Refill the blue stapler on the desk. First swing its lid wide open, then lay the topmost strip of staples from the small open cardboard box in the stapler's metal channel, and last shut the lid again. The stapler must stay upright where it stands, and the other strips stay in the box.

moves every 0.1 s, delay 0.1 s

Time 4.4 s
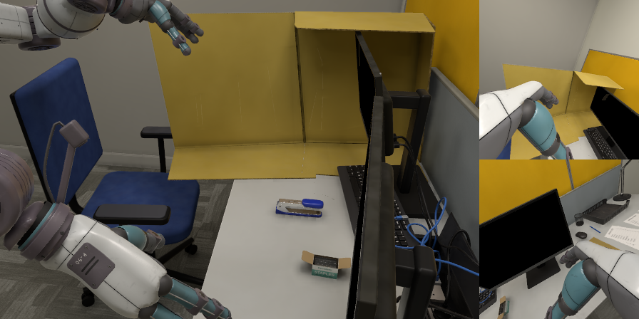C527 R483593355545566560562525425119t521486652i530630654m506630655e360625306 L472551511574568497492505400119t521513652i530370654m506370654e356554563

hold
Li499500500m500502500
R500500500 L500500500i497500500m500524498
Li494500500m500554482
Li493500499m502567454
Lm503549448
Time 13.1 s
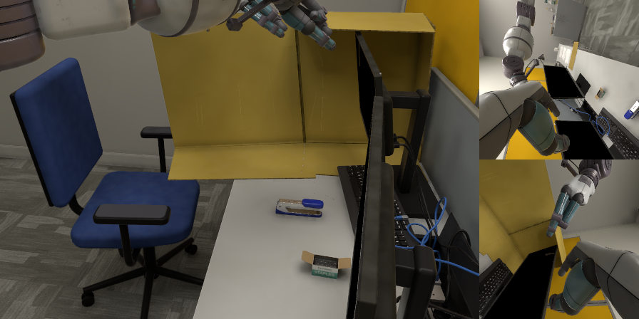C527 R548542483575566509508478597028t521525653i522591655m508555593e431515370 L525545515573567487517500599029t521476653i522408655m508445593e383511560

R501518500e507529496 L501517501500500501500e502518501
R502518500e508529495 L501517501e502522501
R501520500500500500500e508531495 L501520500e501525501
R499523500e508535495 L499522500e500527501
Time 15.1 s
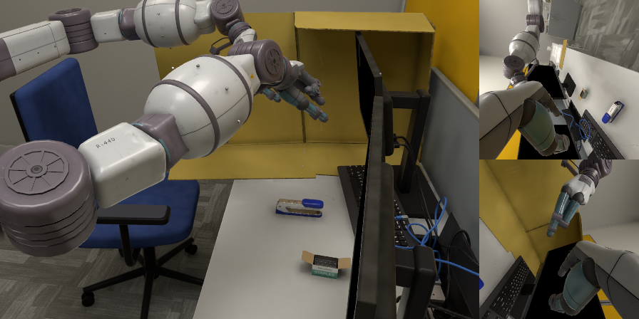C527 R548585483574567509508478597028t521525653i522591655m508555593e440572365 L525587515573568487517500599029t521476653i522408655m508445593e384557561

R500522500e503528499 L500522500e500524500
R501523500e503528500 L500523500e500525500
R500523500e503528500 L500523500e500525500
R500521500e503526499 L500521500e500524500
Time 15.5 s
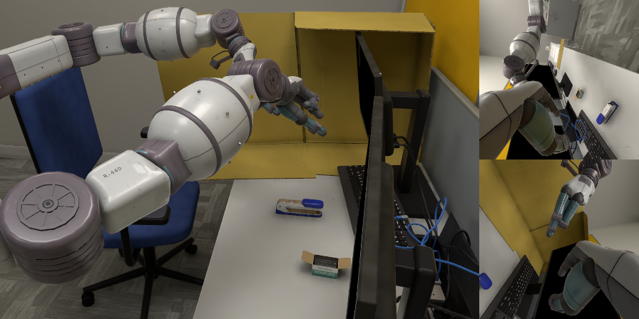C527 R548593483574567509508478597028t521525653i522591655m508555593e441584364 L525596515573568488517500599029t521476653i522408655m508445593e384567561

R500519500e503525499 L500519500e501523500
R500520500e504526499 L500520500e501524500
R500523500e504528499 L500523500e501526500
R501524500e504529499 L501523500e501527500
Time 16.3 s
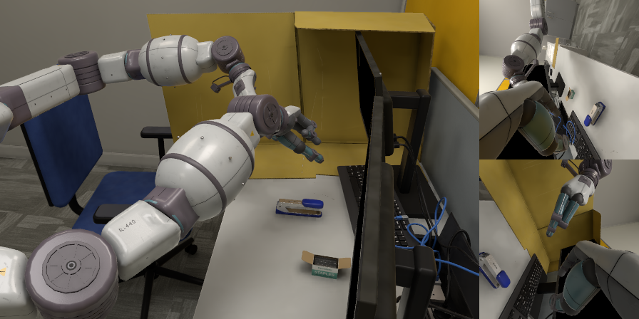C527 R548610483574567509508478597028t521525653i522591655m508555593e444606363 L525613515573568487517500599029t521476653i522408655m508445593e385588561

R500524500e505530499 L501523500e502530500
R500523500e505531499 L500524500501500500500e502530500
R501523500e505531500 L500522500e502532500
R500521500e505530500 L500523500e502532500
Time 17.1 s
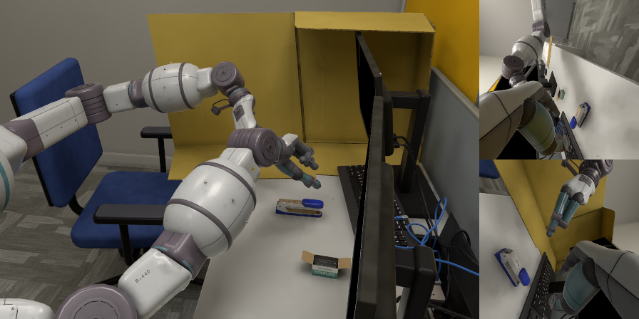C527 R548628483574567509508478597028t521525653i522591655m508555593e448630363 L525630515573568488517500599029t521476653i522408655m508445593e386613561

R500522500e506532501 L500522501e503536499
R500521500e506532501 L500520500e503536499
R499517500500500499500e506530501 L500517500e504536499
R499513500e505525502 L499513500e504532499
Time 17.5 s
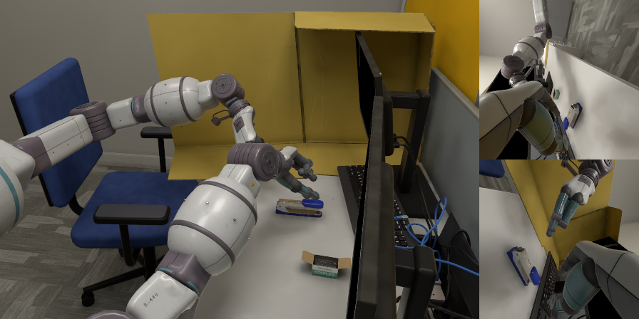C527 R548636483574567509508478597028t521525653i522591655m508555593e451642363 L525639515573568488517500599029t521476653i522408655m508445593e388628561

R499509500e503519503 L499509500500500499500e503524499
R499506501e501514504 L499507500e501516499
Re500508504 Le501510499
R500502500 L500501500
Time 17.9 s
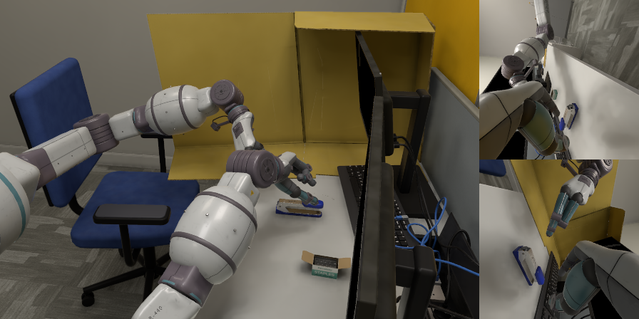C527 R548638483574566509508478597028t521525653i522591655m508555593e451648364 L525641515573567488517500599029t521476653i522408655m508445593e389635560

hold
hold
hold
hold
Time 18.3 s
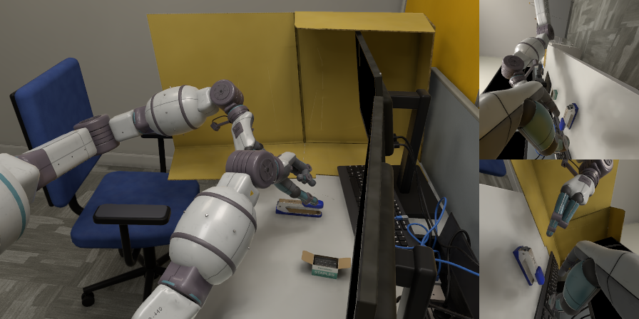C527 R548638483575566509508478597028t521525653i522591655m508555593e451649364 L525641515573567488517500599029t521476653i522408655m508445593e389636560

R500501500
hold
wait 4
Re505489493
Re508478485
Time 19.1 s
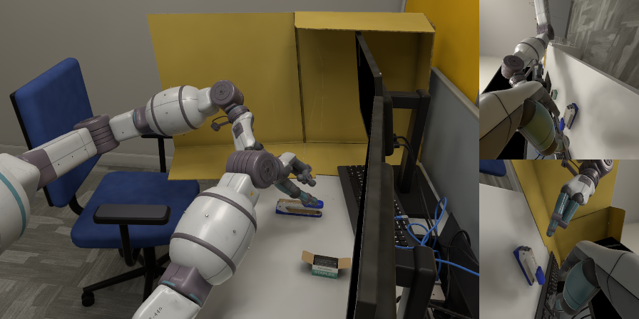C527 R547639483574566509508478597028t521525653i522591655m508555593e452648363 L525641515573567488517500599029t521476653i522408655m508445593e389636560

Re509470482
Re508468484
Re507467485
Re506467487
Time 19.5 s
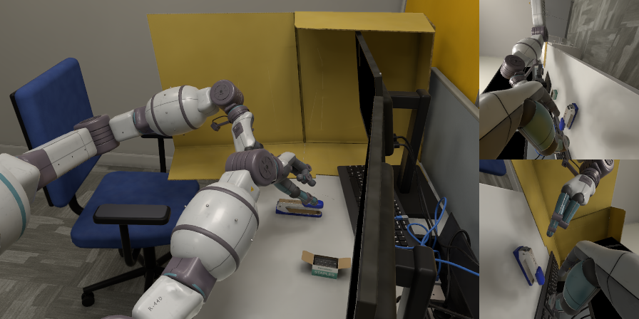C527 R548638483575566509508478597028t521525653i522591655m508555593e455635356 L525641515573567488517500599029t521476653i522408655m508445593e389636560

R500501500e504467489
R500500500e503468492
Re501480494
hold
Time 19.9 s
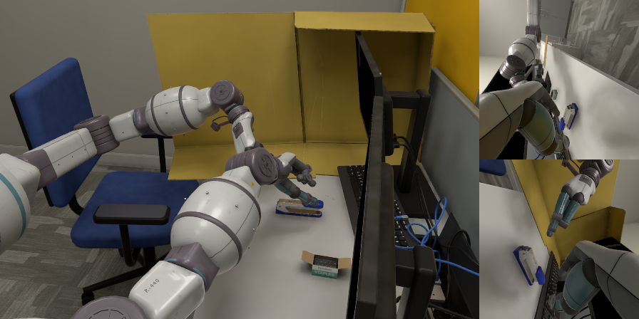C527 R548638483575566509508478597028t521525653i522591655m508555593e456624353 L525641515573567488517500599029t521476653i522408655m508445593e389636560

hold
hold
hold
R501503503499501500500e500495506 L498504493499500498500
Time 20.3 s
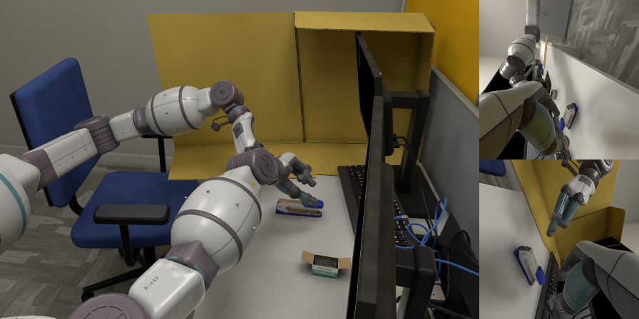C527 R548638483575566509508478597028t521525653i522591655m508555593e456624353 L525641515573567488517500599029t521476653i522408655m508445593e389636560

R503508507498502501500e498490509 L497509485499499497500
R505511511497502501500e498485517 L496515476499499495500
R506513513497502501500e497483520 L496517472499499494500t500497500i500501500
R506513512497502501500e496489520 L498518472499499493500t500496500i500502500
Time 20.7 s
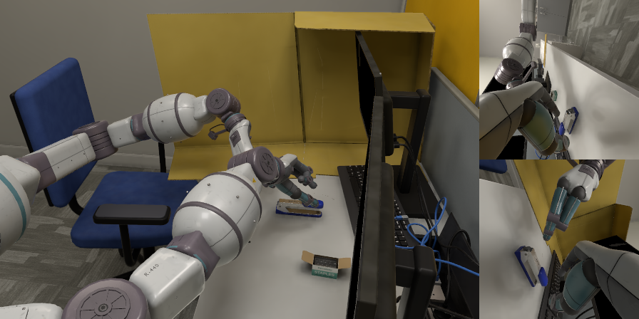C527 R550643487574567504511482598028t521525653i522591655m508555593e455619358 L523647505578562488515500599027t521475653i522408655m508445593e386643560

R505513511497502501500t500503500i500498500e496497520 L501518476499500494500t501490498i501508499m500500498
R505513509498502501500t500502500i500499500e497502518 L506518481499500495500t500499500i500502500m501500500
R504513508498502500500t501507499i501494499m500500498 L511518485499500496500t500496499i500503499m500500499
R504512506498502500500t500501500i500499500m500499500 L515517491499500497500t499502501i499499501m500500501
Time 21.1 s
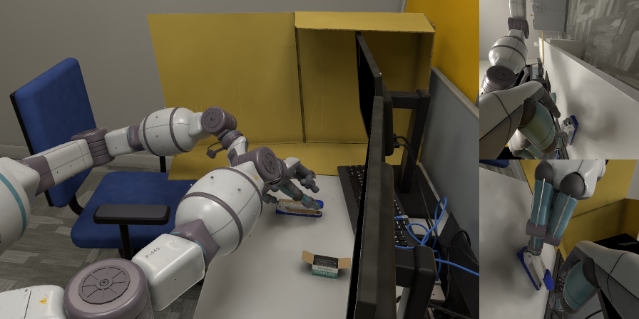C527 R552648490573568501514484598025t521527653i522590655m508555593e454618366 L526653499582557488515500599021t522470653i522412654m509446592e385646559

R503511505t500502500i500497500m500499500 L517514494499500498500t499499500i500503500
R503510503t501509499i501491499m500500498 L517512497499500498500t500496500i500504500m500500499
R502510501t500499500i499500500m500501500 L516509496t500499500i500501500m500500501
R501508500t500498500i500501500 L513508498t500499500i500501500
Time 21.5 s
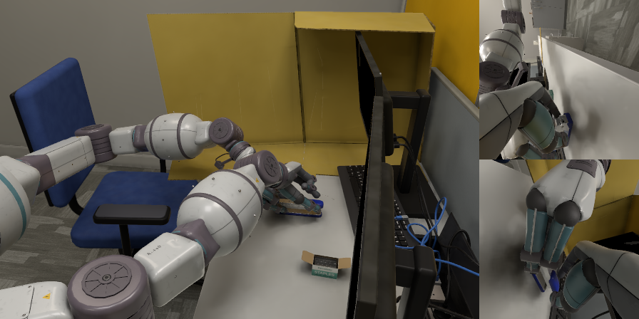C527 R553652491573568499515486598017t522532653i523585654m509554591e453620369 L533658496583555488515500599017t521468653i522414654m509446592e388641559

R501506500t499495501i499504501m500500502 L510505499t501492498i501508498m500500499
Lt500501500i500501500m500500501
Lt500497500i500502500m500500499
L500500500t499505501i499496501m500500501
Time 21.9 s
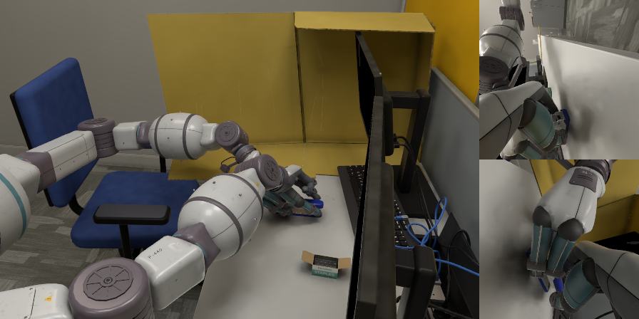C527 R553653491573568499515486598022t521528654i522587655m509554593e453621369 L535659496583554487515500599014t522466653i523417654m509446592e390637559

Rt500505500i501496500 Lt500499501i500500501
Rt500507500i501494500 Lt500497501i500503501
Rt500507500i501494500 Lt500495500
Rt500506500i500494500 Lt500494500i501506500
Rt500505500i501494500 Lt500494500i501507500
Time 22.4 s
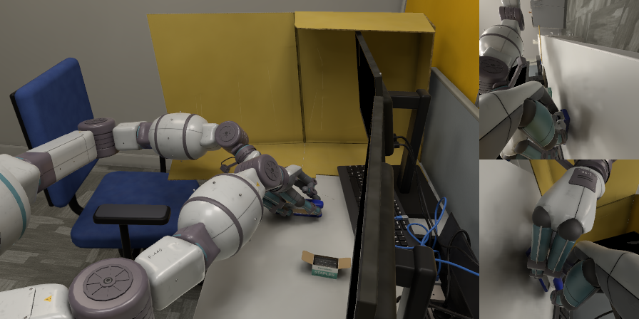C527 R553653491573568499515486598013t522535654i523582655m509554593e453621369 L535659496583554487515500599009t522462653i523420655m509446593e390637559

Rt500503499i500496499 Li501507500
Rt501511497i502488497m500500497 Lt500495500i501506500
Rt502519494i503481494m500499496 Lt500499499i500503499
Rt502521493i503479493 Lt500493498i501508498m500500499
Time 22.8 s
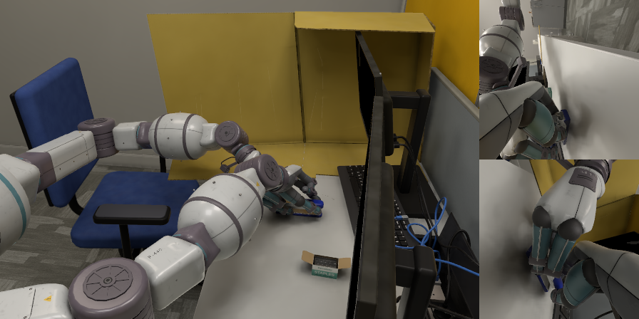C527 R553653491573568499515486598011t522536653i523580655m509554591e453621369 L535659496583554487515500599003t522459654i524425656m509446593e390637559

Rt501522493i503478493m500500496 Lt501488496i502513496m500501496
Rm500500496 Lt501484495i502516494
Rm500500496 Li503515494m500500496
Rt502522493m500500496 Lt502483495i503517494m500500496
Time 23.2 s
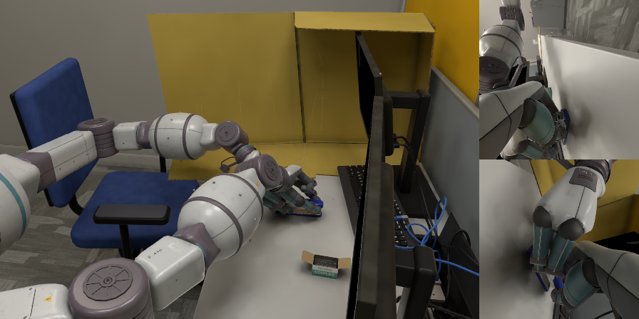C527 R553653491573568499514485598009t521537653i523579655m509554586e453621369 L535659496583554487515501599000t522457653i524428655m509447589e390637559

Lt502481493i503518493m500500496
Rm500500496 Li503519493m500500496
Lt502480493m500500496
Rm500501497 Lm500500496
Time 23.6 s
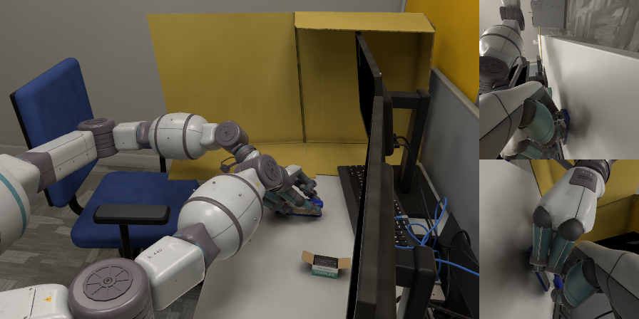C527 R553653491573568499514485598009t522537653i523579655m509554581e453621369 L535659496583554487515501599000t522456652i524428654m509446584e390637559

hold
R500500500 L500502500m500499497
R500499500m500501498 L500503500
R500496500 L500504500
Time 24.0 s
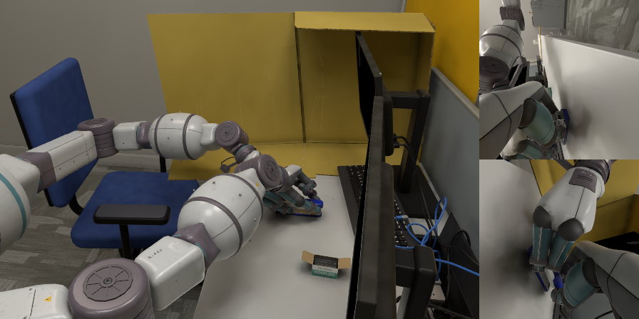C527 R553653491573568499514485598010t522537653i523579655m509555580e453621368 L535659496583554487515501599000t521456652i524428654m509445580e390638559

R499494500 L500505500m500499499
R499492501 L500506500
R499491501
R498491501
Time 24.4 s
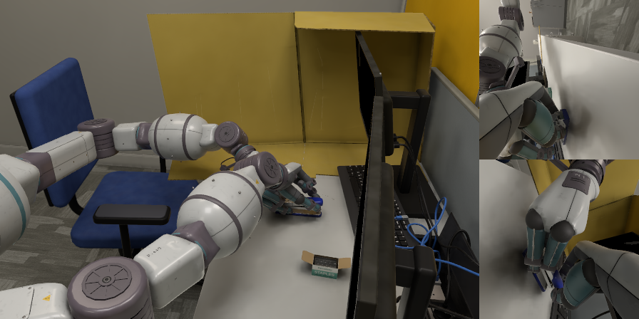C527 R552650491573568499514485598010t522537653i523579655m509556578e453620368 L535659496583554487515501599000t521456652i524428654m509444579e390638559

R499493500
hold
R500499501
hold
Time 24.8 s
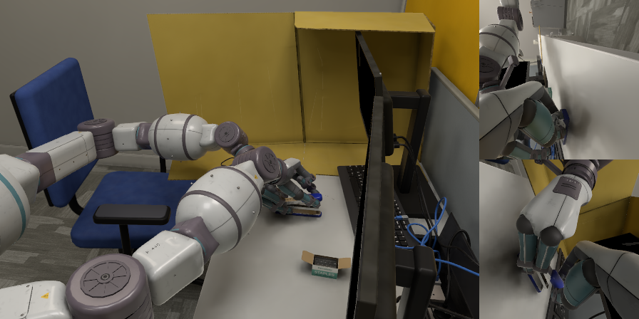C527 R552648491573568499514486598010t521537653i523579655m509556578e453619368 L535659496583554487515501599000t521456652i524428654m509444579e390638559

hold
R498494501t502517495i503483495
R495487501t501514496i502487496
R490480502499500500500t501512497i501489497e500484499
R488480503t501510498i501491498e499482498
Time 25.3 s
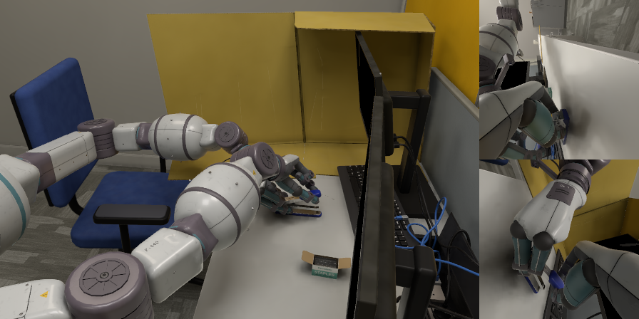C527 R550644492573568499514486598011t521536653i523579655m509556578e453616368 L535659496583554487515501599000t521456652i524428654m509444579e390638559

R485480504498500500500t501509498i501492498
R484483503t502508498i501493498e499480497
R486486502499501500500i501494498m500500501e498477496
R489491502499501500500t502507499i501494499e497480496
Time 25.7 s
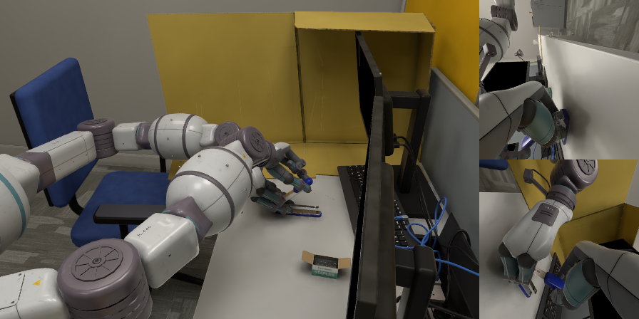C527 R543636493574567498515487598012t521535653i523579655m509556578e453608366 L535659496583554487515501599000t521456652i524428654m509444579e390638559

R494496501i501495499m500500502e499490500 L501506500t504481494
Re500496501
R501501500m500500502
hold
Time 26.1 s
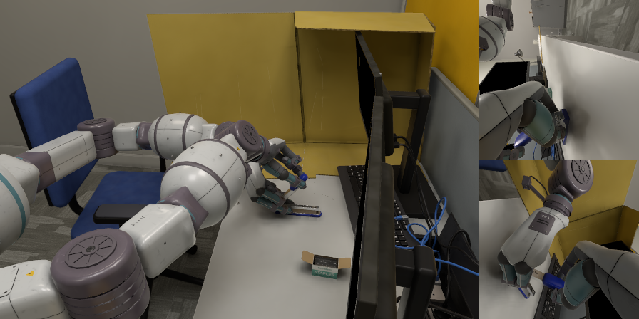C527 R542635493574567497515488598012t521536654i524580655m509556580e452605366 L535659496583554487515501599000t521456653i524428654m509444579e390638559

Rm500499502
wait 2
R502502501
Ri500495499
hold
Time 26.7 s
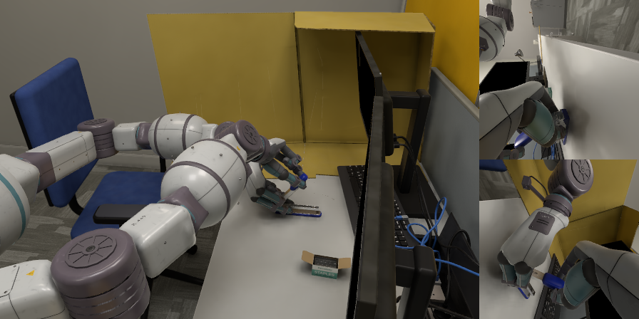C527 R542635493574567497515488598011t521536654i524580655m509555582e452605366 L535659496583554487515501599000t522456653i524428654m509444579e390638559

hold
L501503500t503485495i503514495
L501500500t501495499i501505499
Lt500501500i500499500
L500500500
